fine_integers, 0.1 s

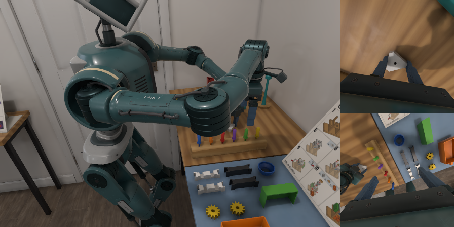R 484 -68 250, 0 0 -100, 0 -100 0, 110. L 474 181 17, -1 1 -100, 86 52 -1, 48. Base. Camera 324 -721 660, -13 84 -53, 99 11 -7
48357,-6784,25036,-31414,4,0,11000,47351,18072,1702,-15375,-27277,0,4833,0,0,0

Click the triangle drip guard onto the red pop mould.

48349,-6783,25053,-31415,3,-9,11000,47094,19329,5070,-15565,-27196,-5,3840,0,-3,0
